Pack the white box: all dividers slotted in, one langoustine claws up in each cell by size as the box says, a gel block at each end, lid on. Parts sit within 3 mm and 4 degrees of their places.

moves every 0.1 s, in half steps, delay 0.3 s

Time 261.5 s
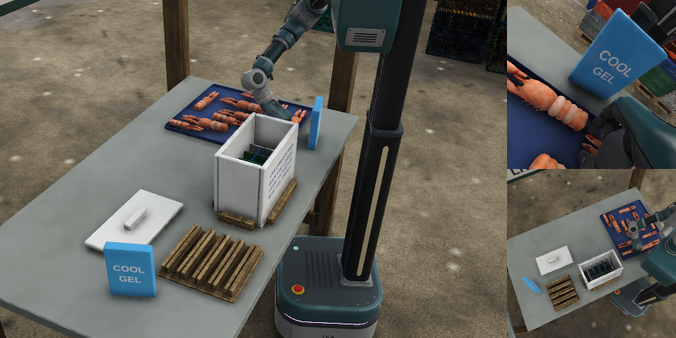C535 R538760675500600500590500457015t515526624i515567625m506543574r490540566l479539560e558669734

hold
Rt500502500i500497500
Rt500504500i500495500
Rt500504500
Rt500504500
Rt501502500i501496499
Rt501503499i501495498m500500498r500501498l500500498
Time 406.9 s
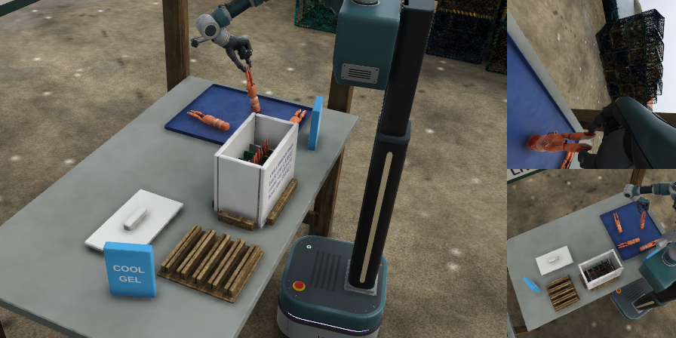C535 R509718725554579472546500589016t515526624i515570625m506543564r490542557l478541551e541638737

R519450486509500517500
R532436479516496529500e552450534
R538418469520490539500e556420527
R538398457520480543500e557414521
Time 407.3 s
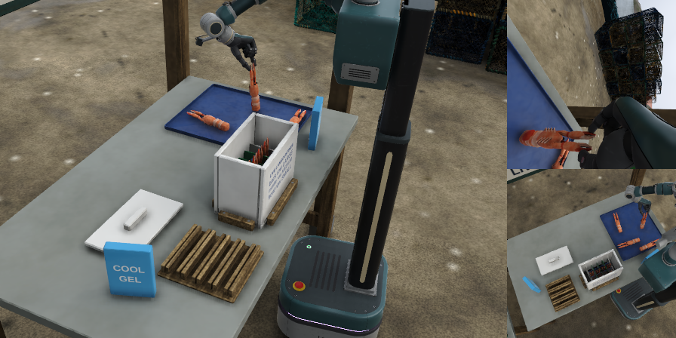C535 R511713724550583474545500589016t515526624i515570625m506544563r489542556l478542551e545635740

R521398450514468533500e539430508
R498420451506456517500e509448491
R478446449502448505500e483444472
R470450447500442500500e479444468
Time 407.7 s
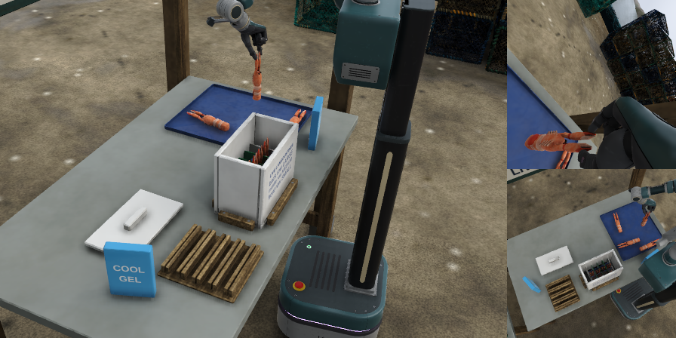C535 R516697718529595488537500593016t515526624i515570625m506544563r489542556l478542551e555619744

R472446443501438498500e483452472
R475446442500438500500e487464474
R477448443500438500500e491462475
R477448443500438500500e499446469
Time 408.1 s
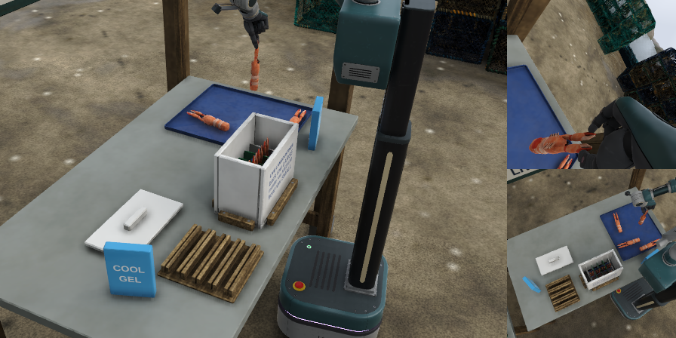C535 R512686709527596500500500600016t515526624i515570625m506544563r489542556l478542551e552609738

R478450442500438500500e503446470
R481452439500438500500e507460479
R484456438499438502500e509476489
R488458439499438502500e509480491
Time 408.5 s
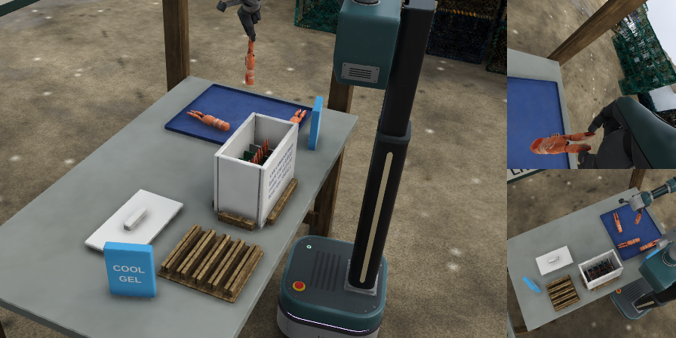C535 R507675698525596512458500591016t515526624i515570625m506544563r489542556l478542551e550599732

R494462437500440500500
R498466435500440500500
R503470433500438500500
R506474432499438502500
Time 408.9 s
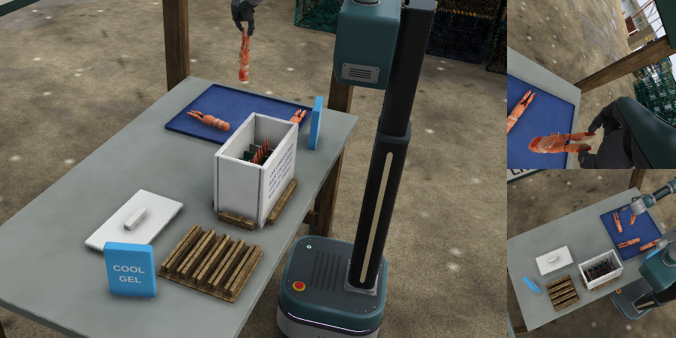C535 R503667686518596521424500564016t515526624i515570625m506544563r489542556l478542551e552594729

R511478431499438502500
R515482428500438500500
R520484427500438500500
R524488424498438499500
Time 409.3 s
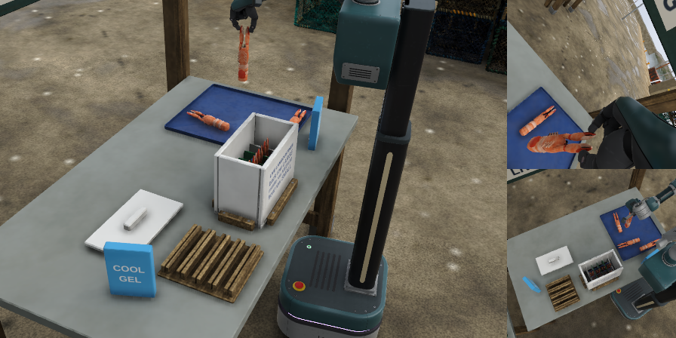C535 R503661673507596527404500527016t515526624i515570625m506544563r489542556l478542551e553593729

R529492424498438499500
R531496424498440499500
R532498422500440500500
R533498420500438500500
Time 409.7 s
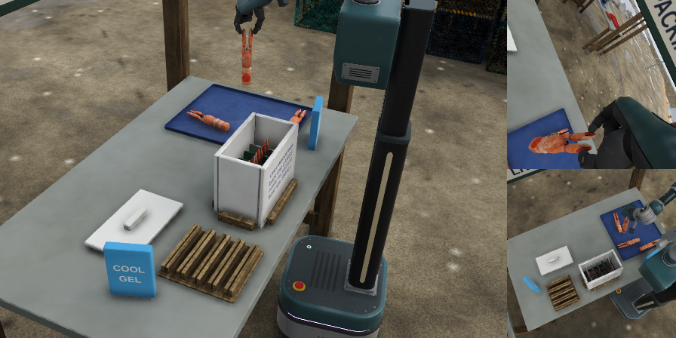C535 R506658659495596528401500483016t515526624i515570625m506544563r489542556l478542551e552593729

R534500418498438499500e481508489
R532502417498438499500e477508485
R528504413498442499500
R520506406498446499500
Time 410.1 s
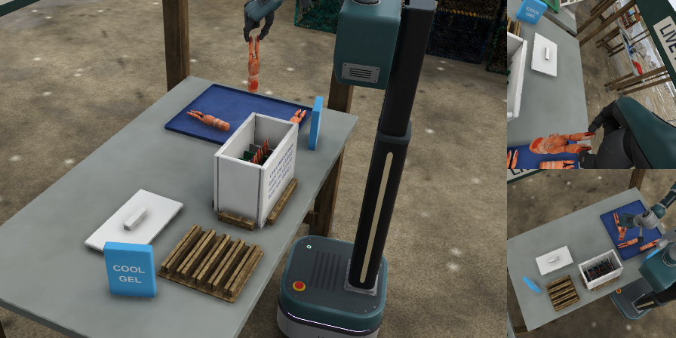C535 R512658643484596524417500444016t515526624i515570625m506544563r489542556l478542551e548595727

R509508402498454499500
R499510403500464500500
R490512415500476500500e451504436
R486510430498486499500e464502446
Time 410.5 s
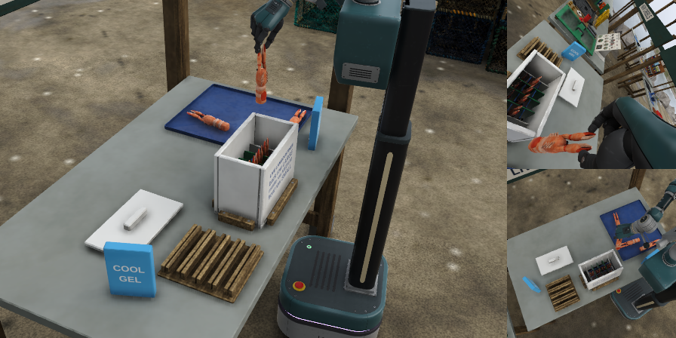C535 R517659625477596515446500416016t515526624i515570625m506544563r489542556l478542551e538596719

R488508452498494499500
R493504471
R497502485
R499500493499500502500
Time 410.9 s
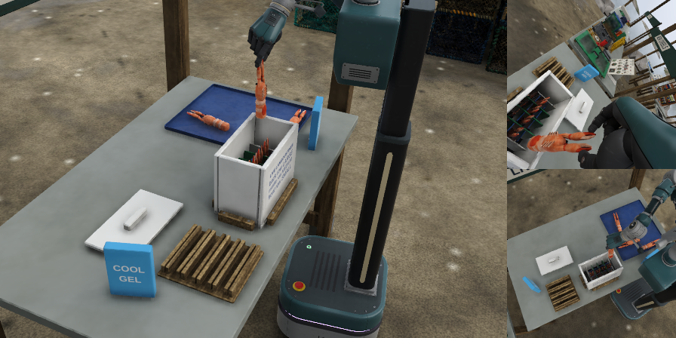C535 R514661608475596511460500409016t515526624i515570625m506544563r489542556l478542551e530597707

hold
R503500499
hold
hold
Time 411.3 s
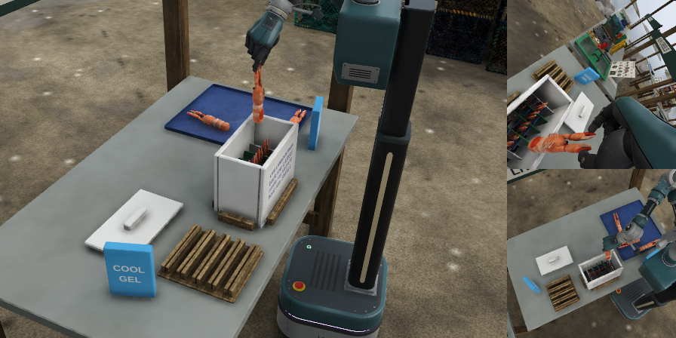C535 R513662607475596511460500408016t515526624i515570625m506544563r489542556l478542551e529597705

hold
hold
Rt502508498m500501500
hold
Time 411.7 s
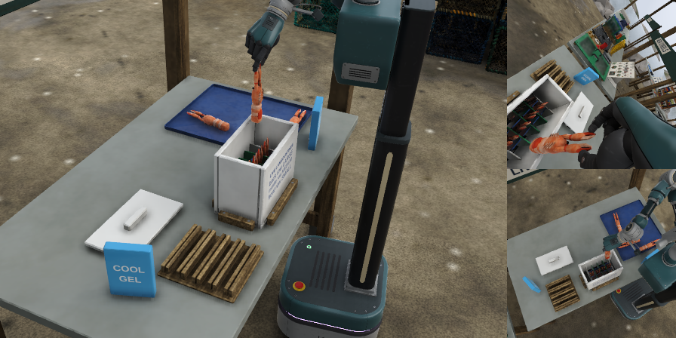C535 R514662607475596511460500408016t515526624i515570625m506544563r489542556l478542551e529597705

hold
hold
R502500497
hold
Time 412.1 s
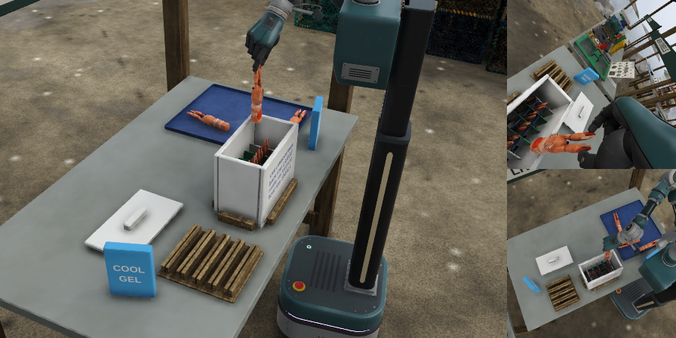C535 R514662607475596511460500408016t516526624i515570625m506545563r489542556l478542551e529597705

R503502495t499508498i501491498
hold
R502500497
hold
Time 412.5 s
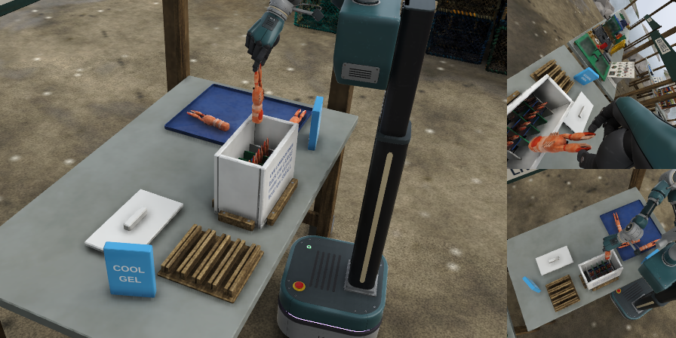C535 R514662607475596511460500408017t516526624i515570625m506545563r489542556l478542551e529597705

hold
R501500498
R501502498502500501500
R499508497
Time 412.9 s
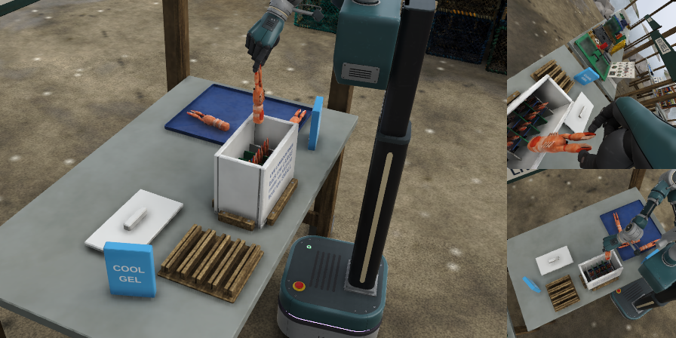C535 R514662607475596511460500408017t515526624i515570625m506545563r489542556l478542551e529597705

R498514499501500503500
R497524498501500503500
R497532501503500504500
R498544499503500504500
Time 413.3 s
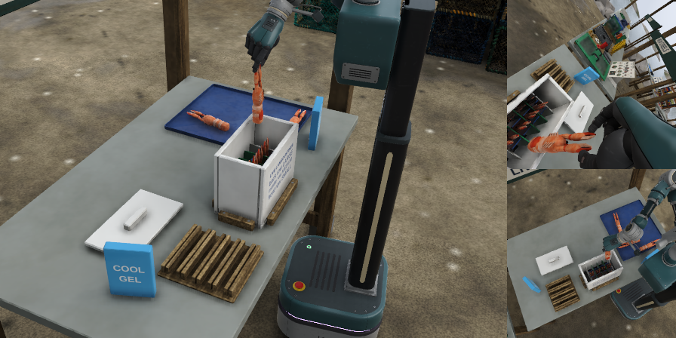C535 R513663607474596511460500408017t515526624i515570625m506545563r489542556l478542551e529598705

R498552499
R498562499501500503500
R498570499
R499576497e473550487
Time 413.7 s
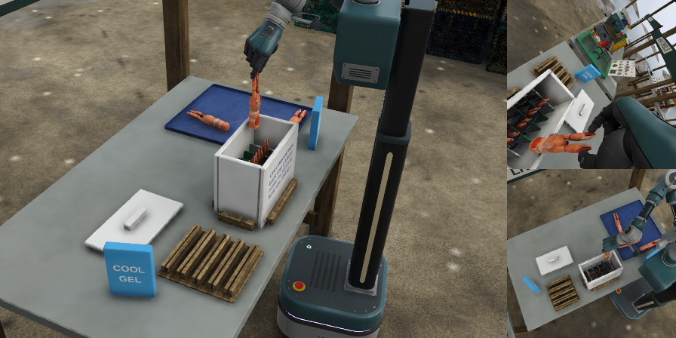C535 R512670607472595512460500408017t515526624i515570625m506545563r489542556l478542551e525602703

R502578497e474554490
R502580497e475560488
R501580498e477566492
R501578498e481564494
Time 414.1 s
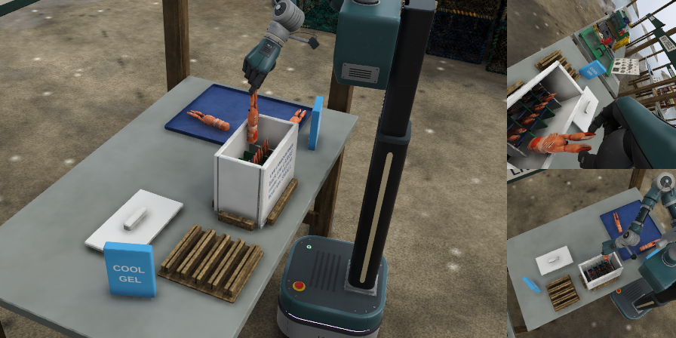C535 R512685608471595513460500408017t515526624i515570625m506545563r489542556l478542551e520612701

R501574498e485566494
R501566498e489558496
R501558498e491548495
R501546498
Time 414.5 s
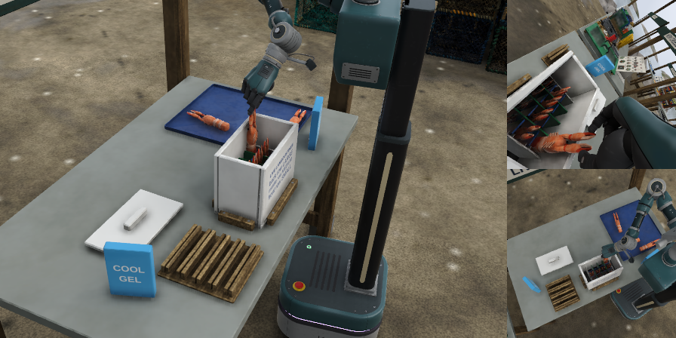C535 R512701608471595513460500408017t515526624i515570625m506545563r489542556l478542551e516625699

R502538497
R501528498
R501520498
R501510498
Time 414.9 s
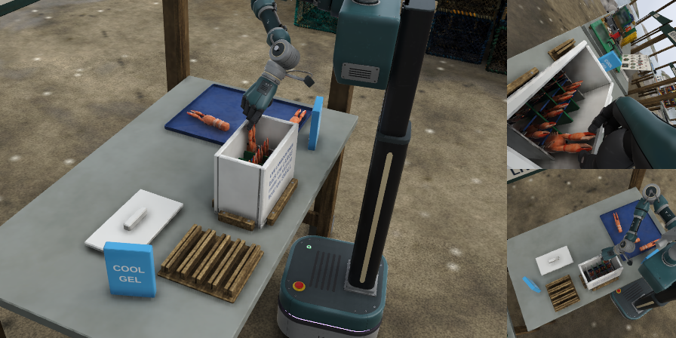C535 R512712608471595513460500408017t515526624i515570625m506545563r489542556l478542551e514633698

hold
hold
hold
R501502498t501504499i501496499
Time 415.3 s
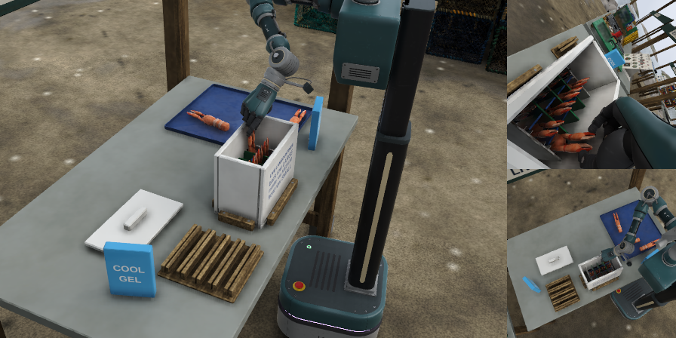C535 R512715608471595513460500408017t515526624i515570625m506545563r489542556l478542551e514636698

Rt501500500i500499500
Rt500499500i500501500
Rt500499500i500502500
Rt500498500i500502500
Rt500497500i500503500
hold
Rt500497500i500501500m500500501r500500501l500500501
Ri500499500
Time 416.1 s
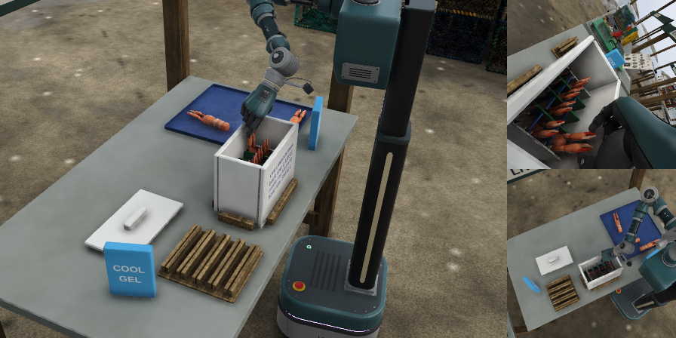C535 R512716608471595513460500408021t515523624i515573625m506545563r489542556l478542551e514636698

Rt500499500
Rt500499500i500500501m500499505r500500503l500500501
Ri500501500m500500506r500500504l501497503
Ri500501500m500500506r500500504l501499503
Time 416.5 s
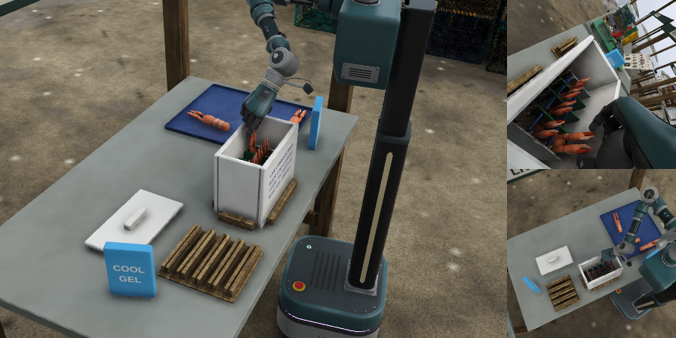C535 R512716608471595513460500408024t515520624i515573625m506545564r490542557l478542552e514636698

R501496498m500499505r500500503l501498505
R503486499m500500502r501498504
R503470499m500500502r500498504l501499504
R498444503500502500500m500500502e508448511
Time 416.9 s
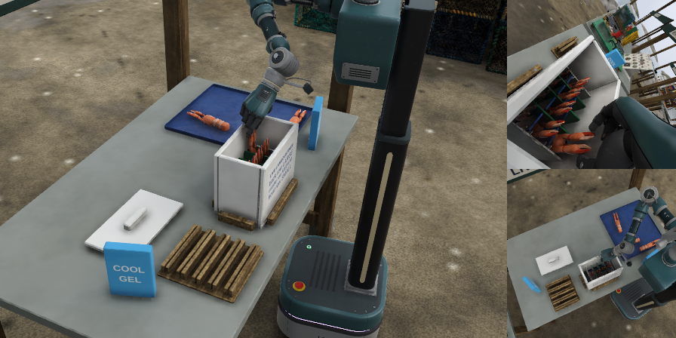C535 R512716608471595513460500408025t515520624i515574625m506544571r490542562l478540556e514636698

R489428512e515430522
R462442543499502497500e532436557
R435470576498504495500e548454591
R414492596497506494500e556466593
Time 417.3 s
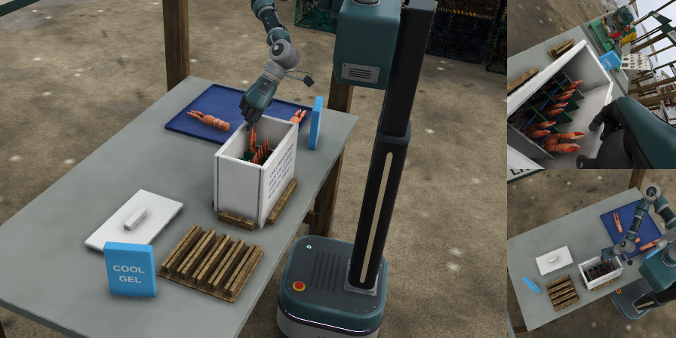C535 R510704609471595513459500409025t515520624i515574625m506544574r490540566l479539559e516627700

R412498600495506493500e557466582
R413500598495506493500
R414498596497506494500
R412498595497506494500e536474534
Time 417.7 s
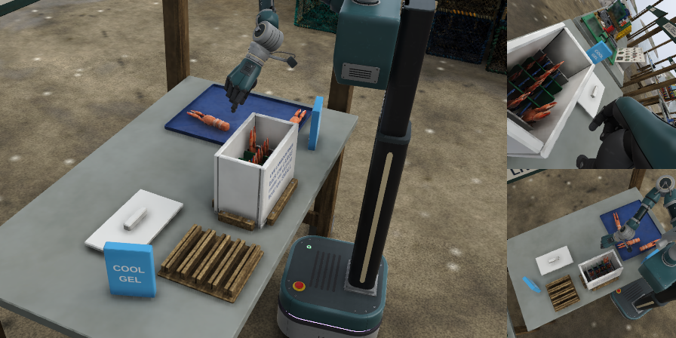C535 R493702629477597511456500410025t515520624i515574625m506544574r490540566l479539559e526619717

R413500598497504494500e534502542
R416508602498504492500e527534545
R423518606498506492500e522552542
R431532603496506491500e518566538
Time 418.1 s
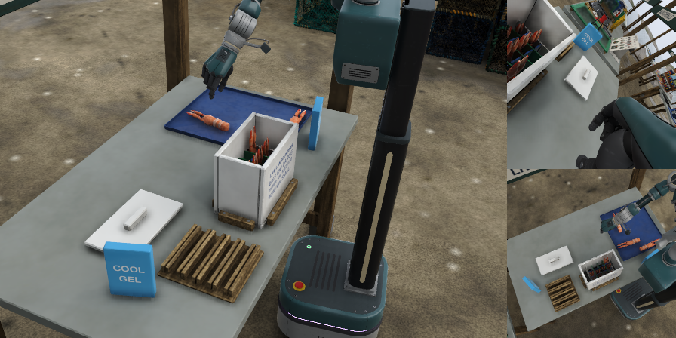C535 R478702646481598510453499412025t515520624i515574625m506544574r490540566l479539559e534615726

R440544604495506493500
R450558602495506493500
R459568603495506493500
R470580598495508493500
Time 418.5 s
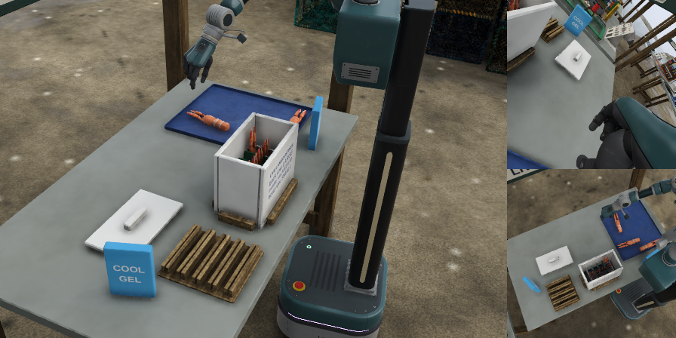C535 R463708668487599507449500414025t515520624i515574625m506544574r490540566l479539559e538627734

R480588594495508493500e507580504
R483592591495508493500e505576496
R484592590495506493500e499578486
R487592580495506493500e493580476
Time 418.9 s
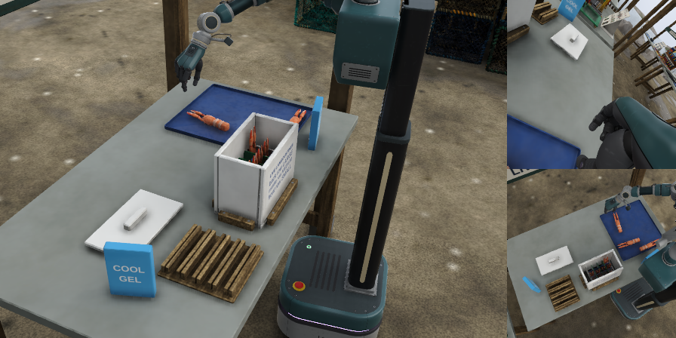C535 R457724689494600504444500417025t515520624i515574625m506544574r490540566l479539559e541644737

R490588563496506495500e488574468
R493570537e485556469
R498548515500502500500
R501522503
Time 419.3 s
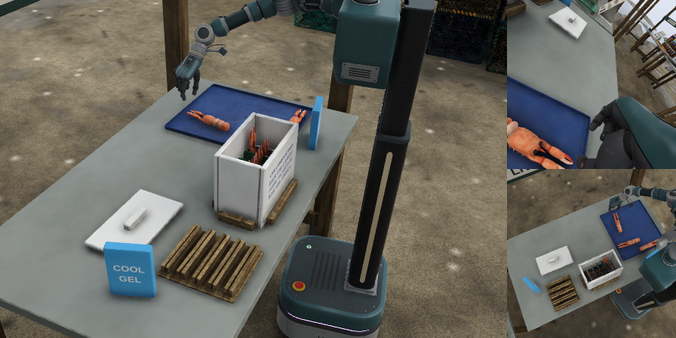C535 R454743705500600500441500419025t515520624i515574625m506544574r490540566l479539559e540659733

hold
R501498498
hold
hold
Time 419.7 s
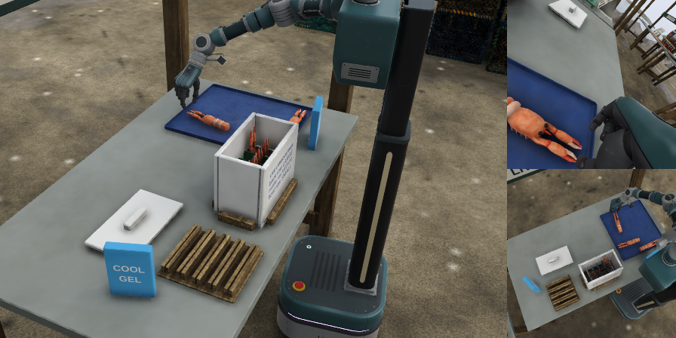C535 R454749707500600500440499420025t515520624i515574625m506544574r490540566l479539559e539664730

R502498497t500501500i500499500
Rt501506500i501494500m500500499r500500499l500500499
Rt500501500i500499500m500500501r500500501l500500501
Rt500505499i500495499m500499500r500500499l500500499
Rt500499500i500501500m500500501r500500501l500500501
Ri500501500
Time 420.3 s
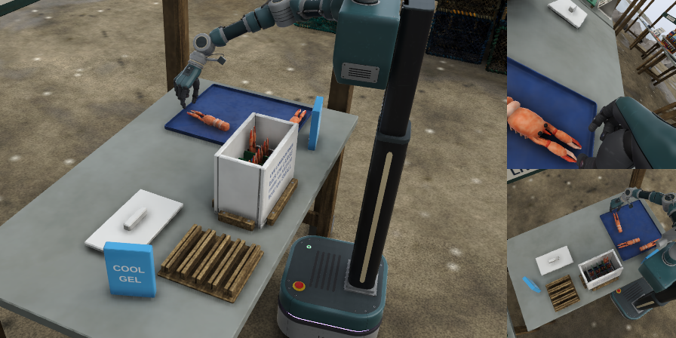C535 R454749707500600500440500420019t515523624i515571625m506544574r490540566l478539560e539664730

hold
hold
Rl501500500
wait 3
R501496498
hold
hold
R504498497
hold
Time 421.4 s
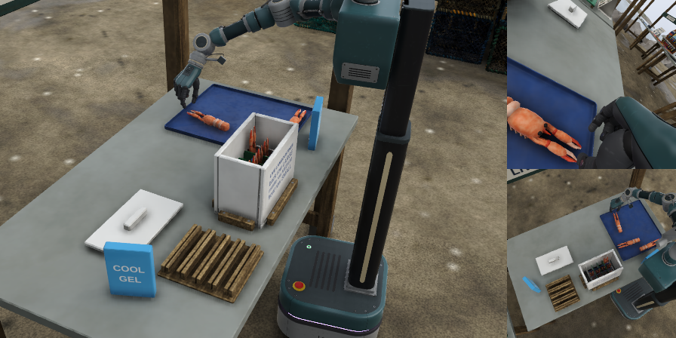C535 R454749707500600500440500420021t515522624i515572625m506544574r490540566l479539560e539664730

R504500497t500499500
R504508500
R507518504500498500500
R510530506
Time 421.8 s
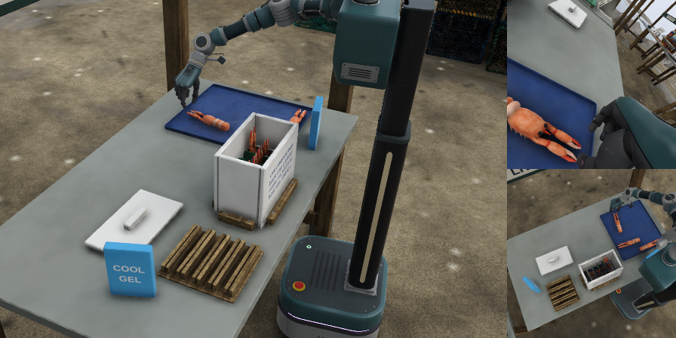C535 R454749707500600500440500420021t515522624i515572625m506544574r490540566l479539560e539664730

R509538505
R505536503
R503528499
R503514499
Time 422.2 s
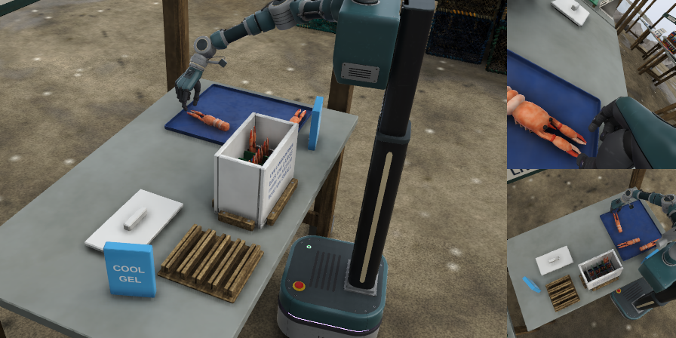C535 R455756709500600499441499419022t515521624i515572625m506544574r490540566l479539560e539668729

hold
R502498497
hold
hold
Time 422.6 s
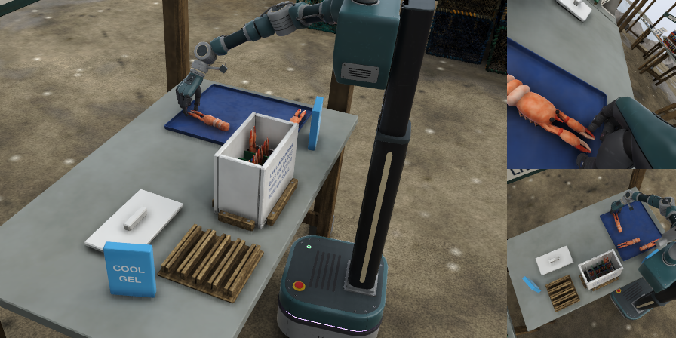C535 R455759709500600499441499419022t515521624i515572625m506544574r490540566l479539560e539671726

Rt500504500i500496500
hold
Rt500504500
Rt500501500i500499500
Rt500505499i500494499m500500498r500500498l500500498
Rt501509498i501491498m500500497r500500497
R504476497501500498500m500500497r500500497l501500497
R508434493499500497500t501509498i501490498m500500497r500500497e508456532
